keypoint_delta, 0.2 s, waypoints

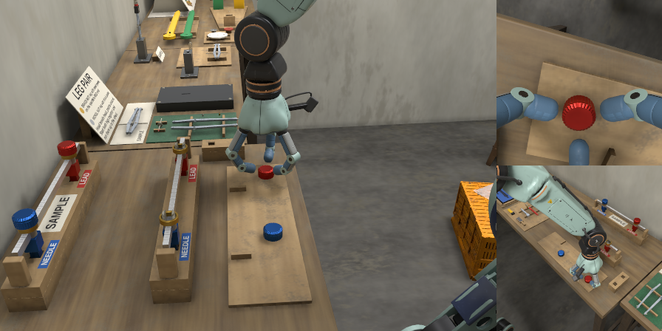R 19 456 770, 1 100 0, -20 0 -98, 40, tips 0 -28 133, 24 14 132, -24 14 133. Camera 477, -2 50 86, 100 3 0

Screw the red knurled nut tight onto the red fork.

R500511500499500495501500505t500504499i497498499m503498499
